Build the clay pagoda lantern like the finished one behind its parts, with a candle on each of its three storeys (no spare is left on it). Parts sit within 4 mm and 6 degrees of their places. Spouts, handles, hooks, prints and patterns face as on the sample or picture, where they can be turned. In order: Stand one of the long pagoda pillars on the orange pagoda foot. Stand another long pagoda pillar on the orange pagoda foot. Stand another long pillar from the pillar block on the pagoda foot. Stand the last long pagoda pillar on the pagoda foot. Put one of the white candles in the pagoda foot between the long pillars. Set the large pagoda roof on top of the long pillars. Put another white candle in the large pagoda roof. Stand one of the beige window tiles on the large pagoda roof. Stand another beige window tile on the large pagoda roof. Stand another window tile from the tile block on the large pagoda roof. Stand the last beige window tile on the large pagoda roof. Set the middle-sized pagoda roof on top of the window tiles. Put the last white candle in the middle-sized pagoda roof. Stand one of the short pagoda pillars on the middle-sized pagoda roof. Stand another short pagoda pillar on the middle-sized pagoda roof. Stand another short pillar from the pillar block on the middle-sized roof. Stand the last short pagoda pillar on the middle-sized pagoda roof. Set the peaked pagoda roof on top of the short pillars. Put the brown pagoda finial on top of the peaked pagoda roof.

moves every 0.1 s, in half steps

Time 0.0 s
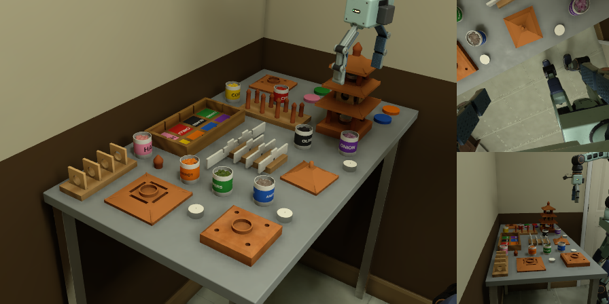C530 R578606524500600501573500569138e661523498

hold
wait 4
Re504500510
hold
hold
hold
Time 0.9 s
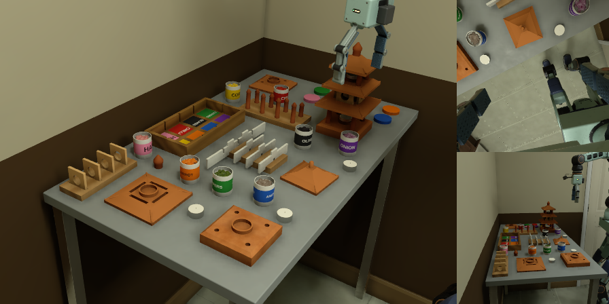C530 R578606524500600501573500569138e661523499

hold
hold
hold
B501502501
B503505503
B505510505
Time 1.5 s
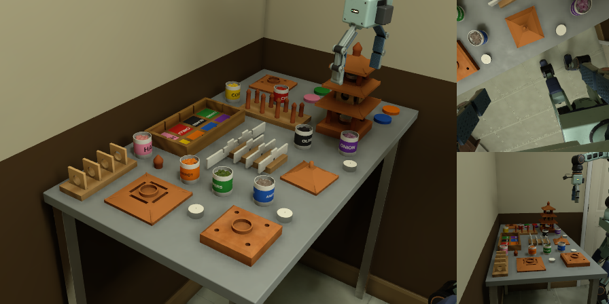C530 R576606523499600501572500569138e660523499

B508516508
B510521510
B513525513
B514528514
B516531516
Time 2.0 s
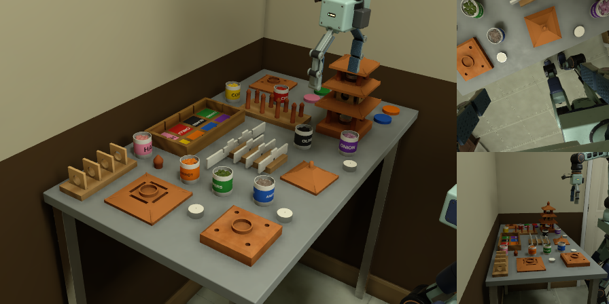C530 R561606514499600501569500572138e647523494

B517534517
B518535518
B518537519
B518537519
B519537519
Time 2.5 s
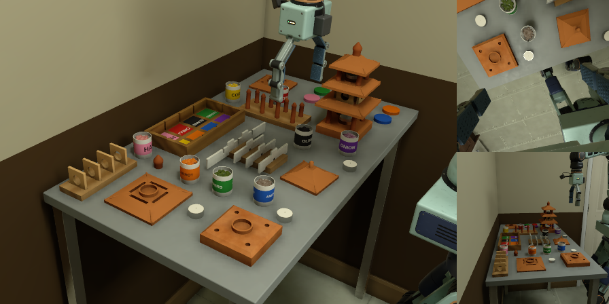C530 R538606499500600501564500577138e626523485

B518535518
B517535518
B516533517
B515529515
B513525513
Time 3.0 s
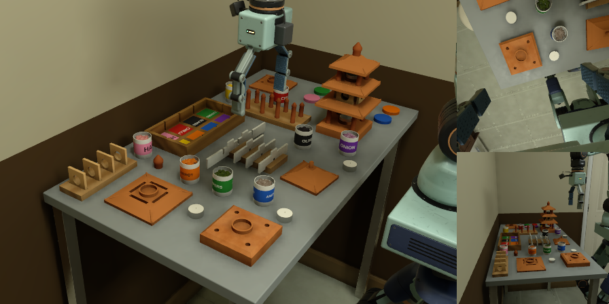C530 R520606485500600501559499580138e607523475

B511521511
B509517509
B506513506
B504508504
hold
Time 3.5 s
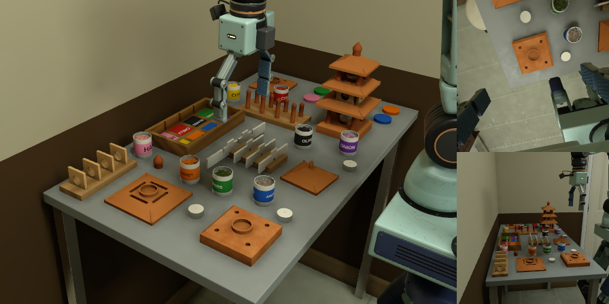C530 R511606478500600501557500582138e598523470

hold
hold
hold
hold
hold
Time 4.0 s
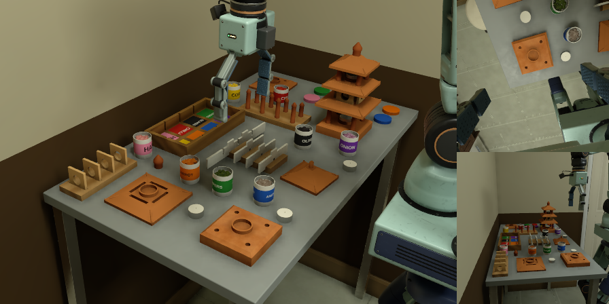C530 R512606478499600501557500582138e598523470

R505504513500500500460
R511510531500500500460
R521520560500500500460
R528528581500500500460
R532532595500500500460
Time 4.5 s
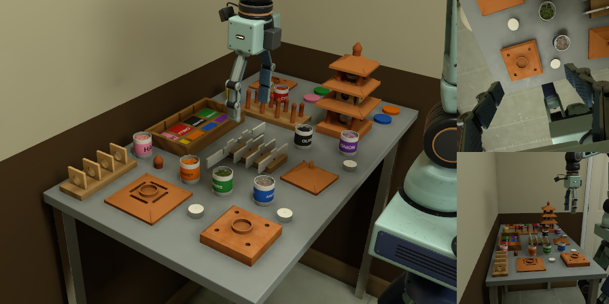C530 R517611492500600500557500582094e600523471

R535534600500498500460
R535534600500498500460
R536536602500498500460
R535534600
R535534600
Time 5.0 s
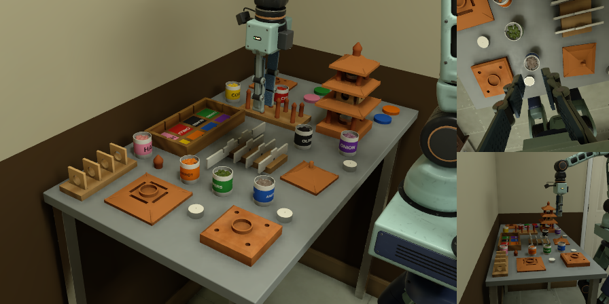C530 R526620519500600499555501583032e598523476

R535534600
R535534600
R535534600503498501500
R536536602
R535534600
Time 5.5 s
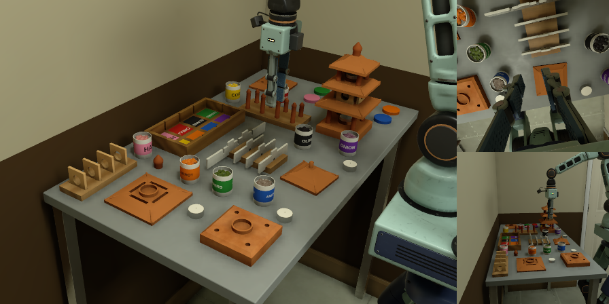C530 R535629544499600500555501584032e592526486

R535534600502498499500
R534534598
R534534598
R536536599
R537536601501498502500
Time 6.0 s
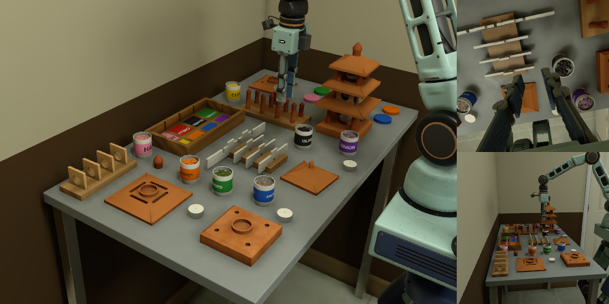C530 R546639574500600500554500584032e586533502

R536534602
R535534600
R535536600
R532534595502498499500
R529528583
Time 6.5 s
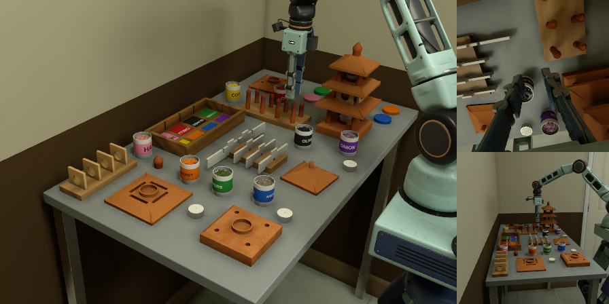C530 R555648601500600499552501585032e583546522

R523524568
R514516545
R509510527
R504502511
hold
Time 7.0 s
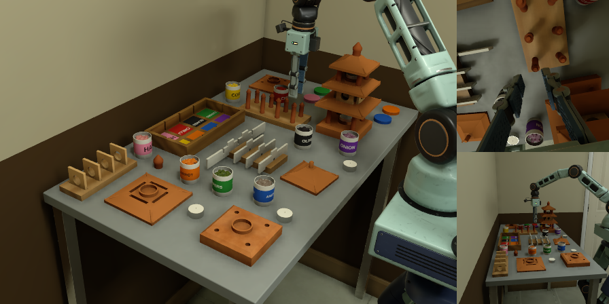C530 R559651609500600500552500585032e584554531

hold
R500500500
R500502500
R499512503
R500526507501500502500
R499546510
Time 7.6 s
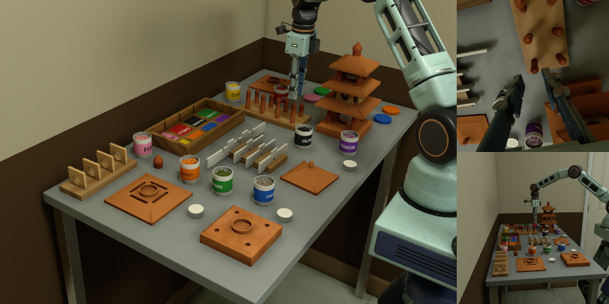C530 R558654610500600500552500585032e584555531

R500558507
R499556503
R500548500
R500532500
R500520500500500500480
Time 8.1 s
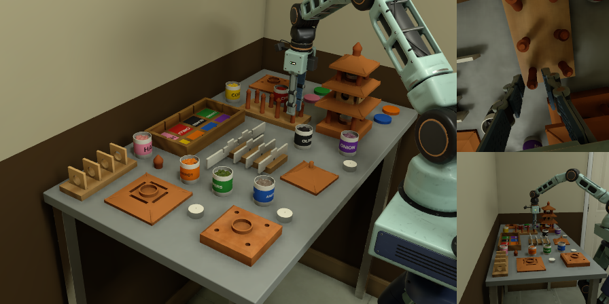C530 R559667611500600500552500585032e582560535

R500510500
hold
hold
hold
hold
R500500500500500500495
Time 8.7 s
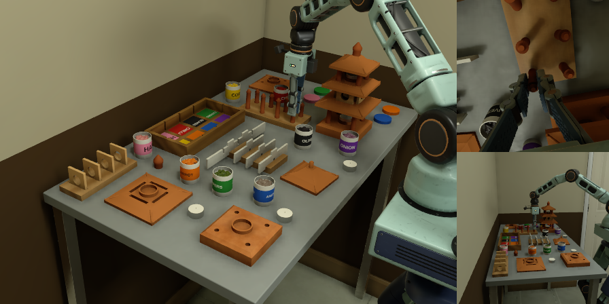C530 R559668611500600500552500585015e582561536

hold
hold
R500486500
R499468498
R497442490
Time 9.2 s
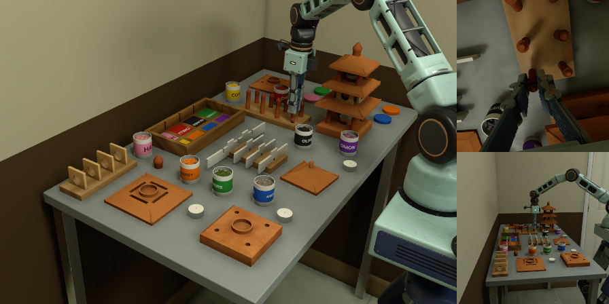C530 R558665611500600500552500585015e583559535

R493426476
R488426451
R482436429
R477452412
R475468404
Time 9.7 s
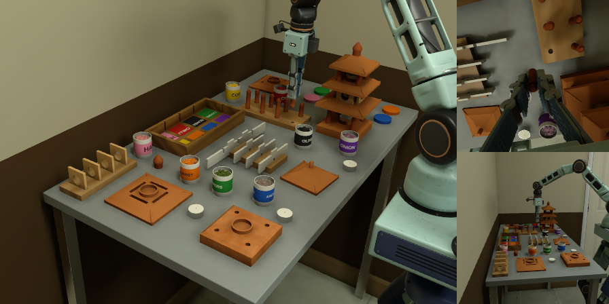C530 R555648597499600501552499585015e584545520

R473482398
R472490396
R473496393
R472500396
R472504396
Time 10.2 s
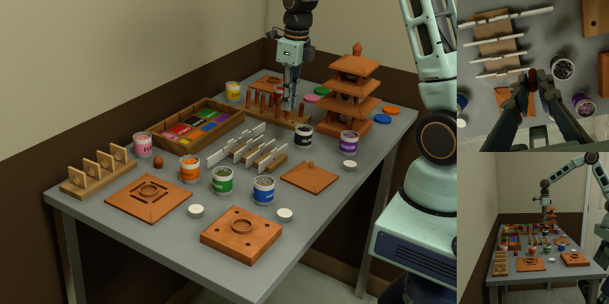C530 R547645568499600501552500585015e586533502

R472506396
R475504397
R474504395
R472504396
R472504396
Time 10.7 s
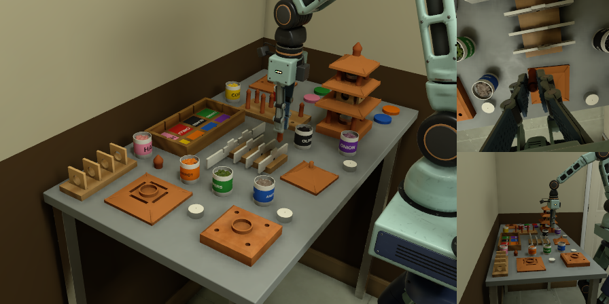C530 R540647543499600501552500585015e590527488

R473504398
R473504398
R472504396
R472504396
R474504395499500498500
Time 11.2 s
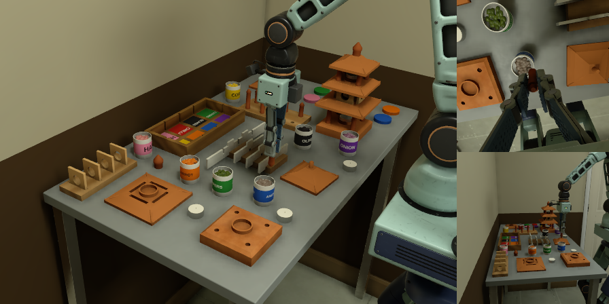C530 R532648512499600501552500585015e593524478

R474504395
R472504396
R473504398
R474504395
R474506395
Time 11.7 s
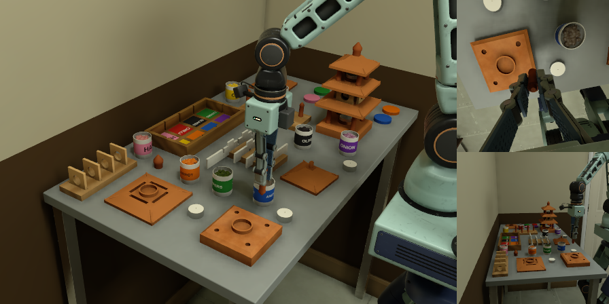C530 R525649483500600501552499585015e592524473

R473508400
R474512407
R481524428
R488534451
R494532478
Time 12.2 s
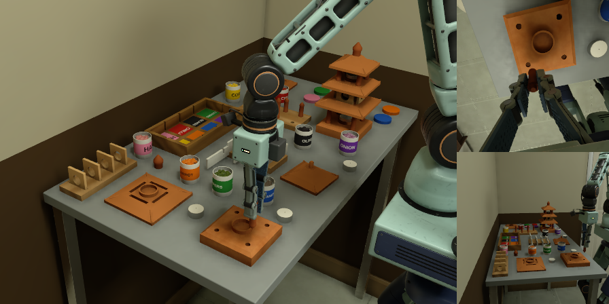C530 R519655461500600501552499585015e584526470

R499524494
R500512500
R500504500
hold
hold
R497512502
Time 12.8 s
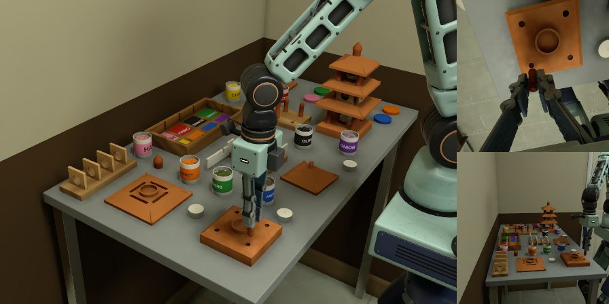C530 R518658461500600500552500585015e581527470

R492524502500502500500
R492526502
R498518501
R500510500
hold
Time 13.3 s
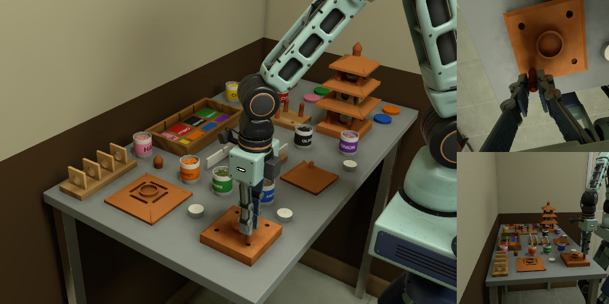C530 R517663461500600500553500585015e576529470

hold
hold
hold
R500500500500498500500
hold
R500504500
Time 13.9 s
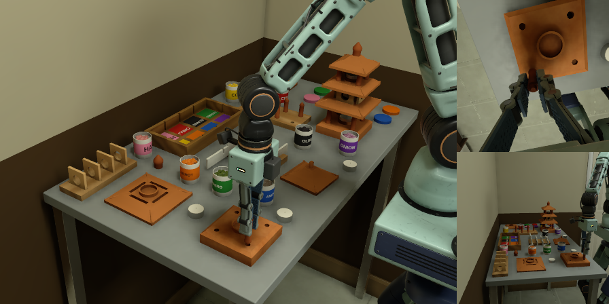C530 R517663461499600500552500585015e576529470

R500506500
R500508500
R500508500
R500508500
R500506500
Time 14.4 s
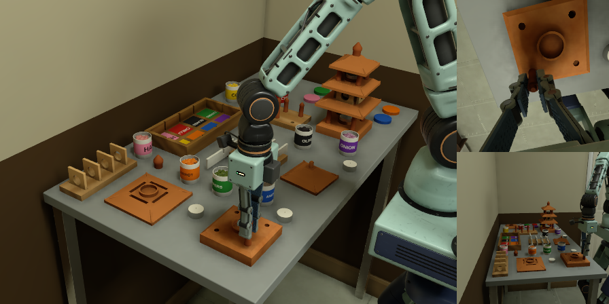C530 R517665461500600500552500585015e575530470

R500504500
hold
hold
R500502500500500500515
hold
hold
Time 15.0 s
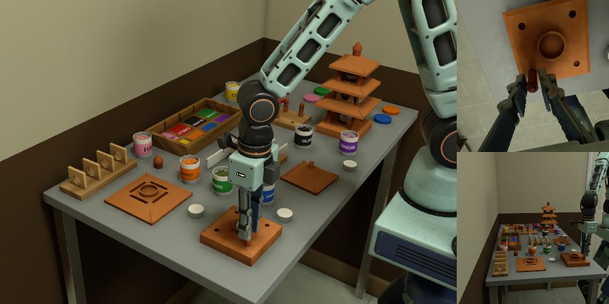C530 R517666461499600500552500585027e575530470

hold
hold
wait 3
R500484500
R501466502
R501442506
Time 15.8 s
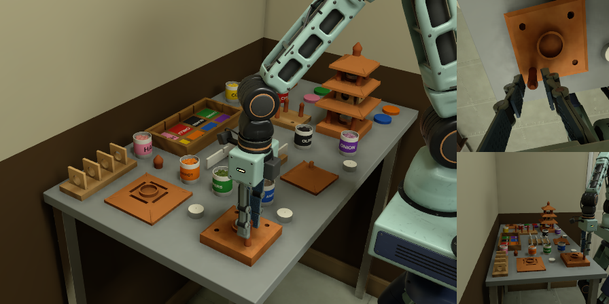C530 R517663461499600500552500585030e577529470

R502424515500500500503
R507426540
R511438567
R515460591
R518480603
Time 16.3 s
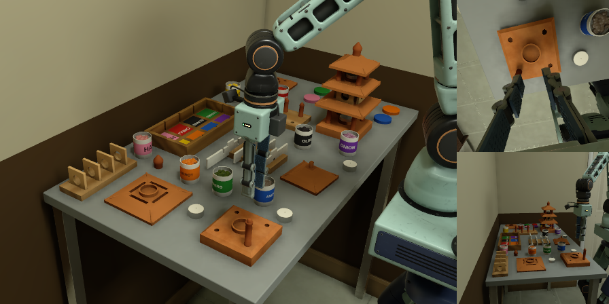C530 R519646472499600500552501585033e591524471

R520496606
R520504606
R520506606
R520506606
R520508606
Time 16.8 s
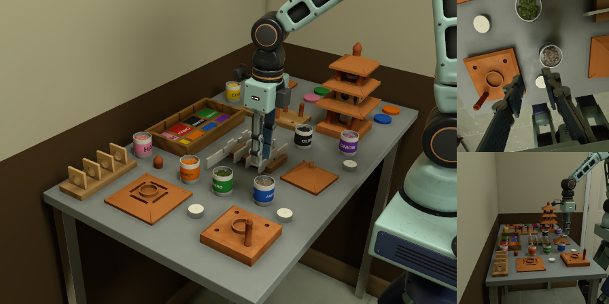C530 R525645501499600500552501585033e592525477

R518508607
R518508607
R518506607
R519508605
R520508604
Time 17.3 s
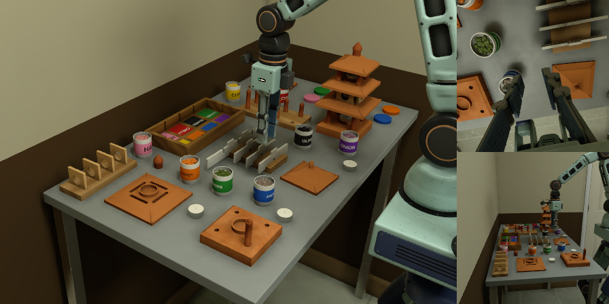C530 R530647533500600500552500585033e587528488

R520508606
R520508606
R520508606
R519508605
R519506605
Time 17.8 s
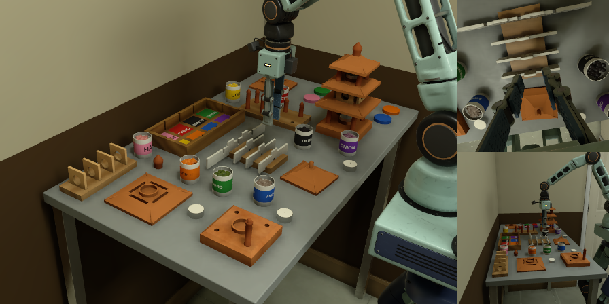C530 R536649562500600500552500585033e582535502

R519506605
R519508605
R520508606
R520508606
R519508605
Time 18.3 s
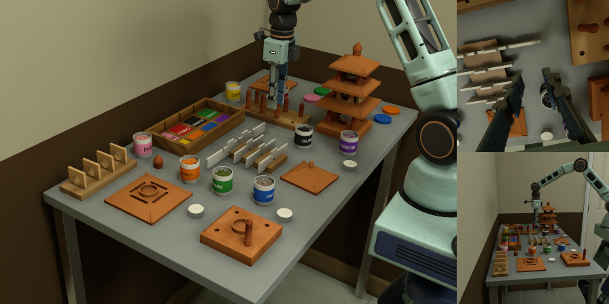C530 R542651591500600500552500585033e579546520

R519508605
R517508601
R515506586
R513506571
R508504546
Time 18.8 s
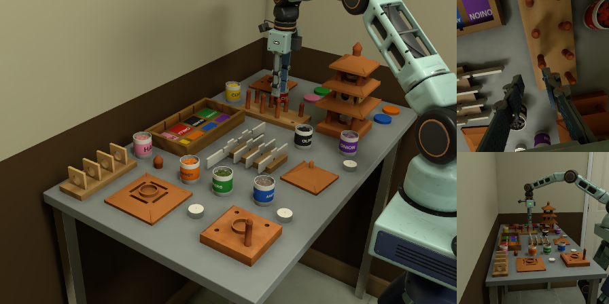C530 R546653614500600499552500585033e579564536

R504502528
R501500513
hold
hold
hold
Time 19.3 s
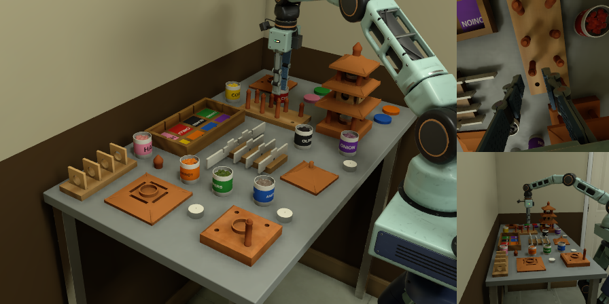C530 R547653619500600500552500585033e579568539

R500510500
R500524500498500501500
R500542500
R500552500
R500550500
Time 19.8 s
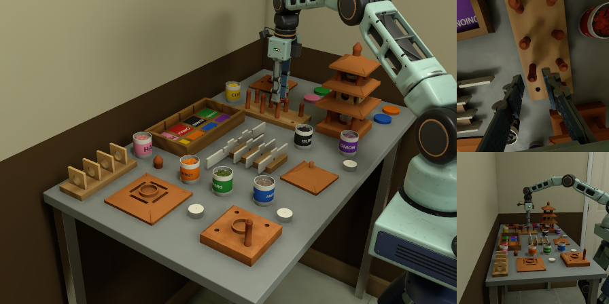C530 R547661619500600500552500585033e579570540

R500540500
R500528500
R502518499501500502478
R502508499
hold
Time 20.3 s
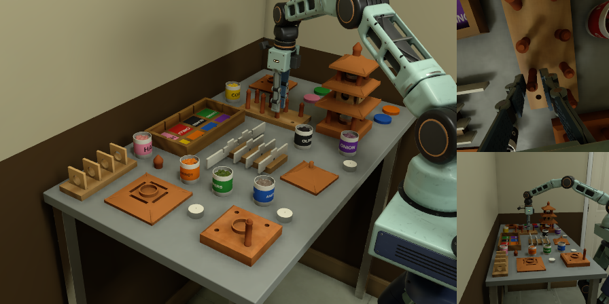C530 R547668619499600500552501585021e578572541

R498500501
hold
hold
R500500500500500500495
R500498500
R500486500
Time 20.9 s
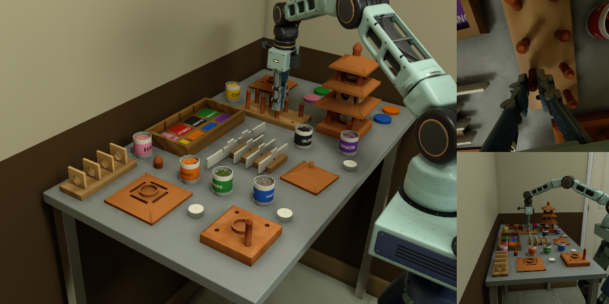C530 R547668619499600500552501585015e578572541

R499468498
R497444490
R493426476
R486424452
R480436429499500498500
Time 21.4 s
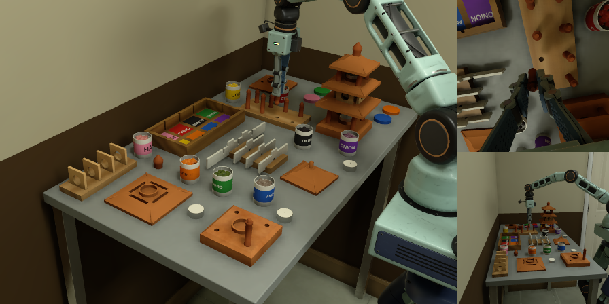C530 R546654614499600500552500585015e579562535

R471450410
R470468404
R467482399
R468490396
R469496398
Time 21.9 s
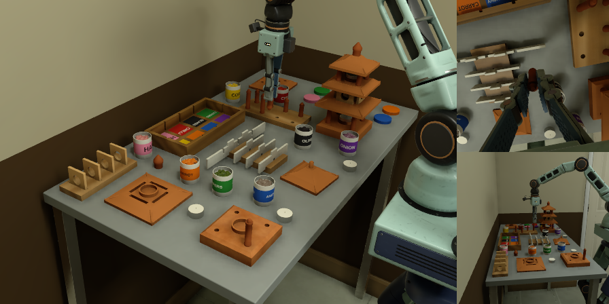C530 R536645585499600501552500585015e579544517

R470500400
R467502399
R467502399
R468504396
R468504396
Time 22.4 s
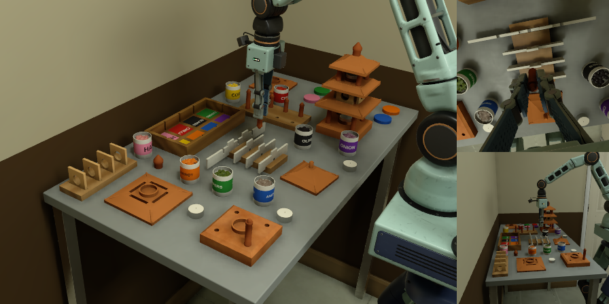C530 R527646557499600501552500585015e580535501

R469504398
R468504396
R468502396
R468502396499500498500
R467504399
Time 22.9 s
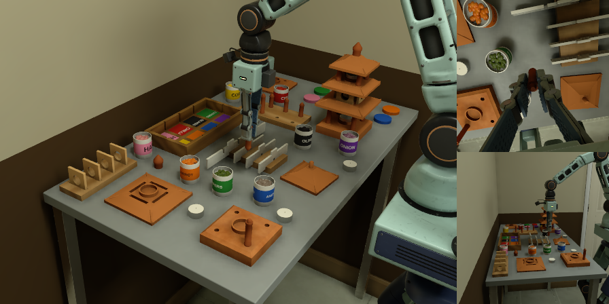C530 R519647532499600501552500585015e581530489

R467504399
R468504396
R469504398
R468504396
R469502398
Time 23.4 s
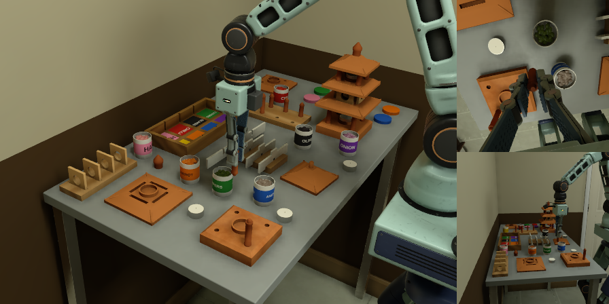C530 R510648504500600500552500585015e579529481

R469504398
R470508400
R470520404
R471532410
R479546436
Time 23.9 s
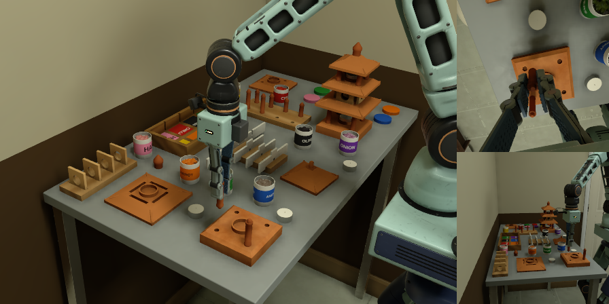C530 R502652477500600500552500585015e573531474

R488552463
R496542486
R501526497
R500512500
hold
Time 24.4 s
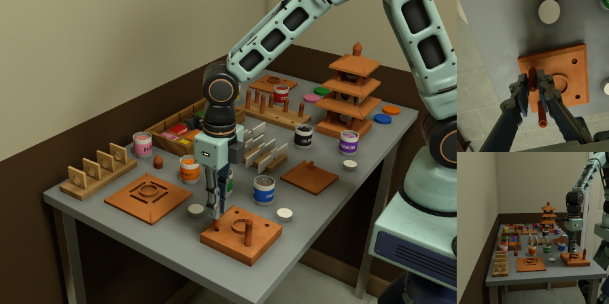C530 R500662472499600500552501585015e567534473

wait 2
R501502502
R501506502
R501510502
R500510500
R502510499
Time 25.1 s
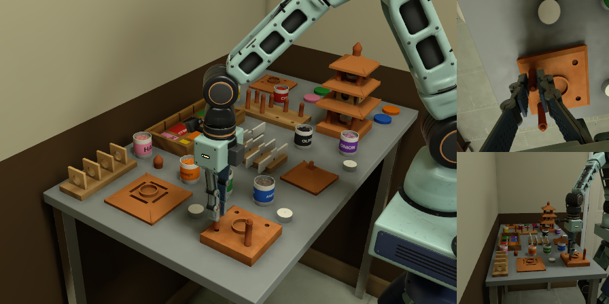C530 R500663472499600500552501585015e566535473

R502508499
R500508500
R498508501
R500506500
R500504500
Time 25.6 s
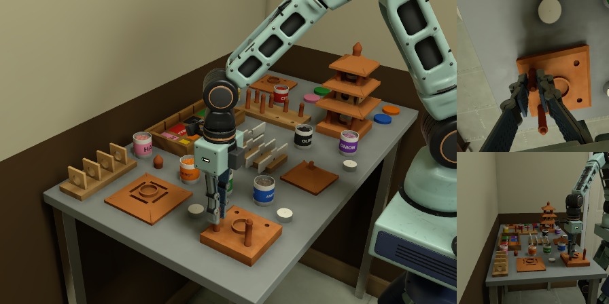C530 R501665472499600500552500585015e565536473

hold
hold
R500500500
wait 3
R500502500500500500515
hold
R500504500
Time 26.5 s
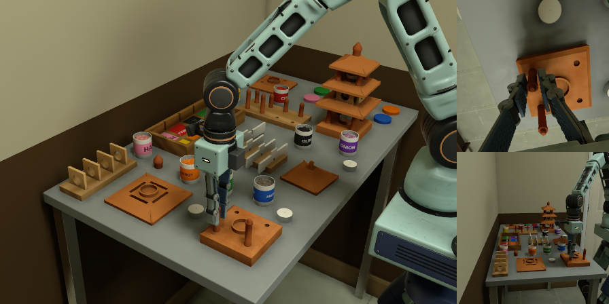C530 R501665472499600500552501585025e565536473

hold
hold
hold
hold
R500484500
R501464502
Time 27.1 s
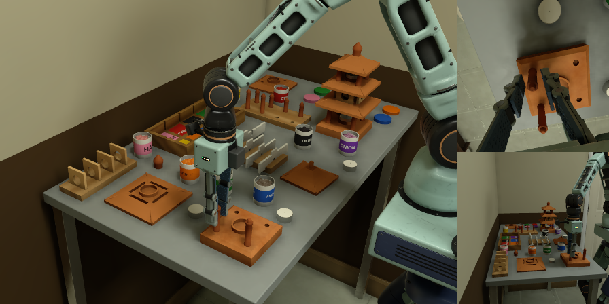C530 R501663472499600500552500585030e565535473

R502436508
R504420519500500500503
R509424548500502500500
R516442576
R520464599500506500500
